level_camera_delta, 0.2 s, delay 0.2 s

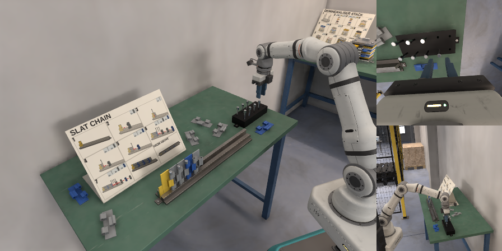R 328 650 1146, 0 100 0, 74 0 68, 30. Base. Camera 782, -4 58 81, 100 6 0

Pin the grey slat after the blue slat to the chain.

R501509499500500500500 B500500500
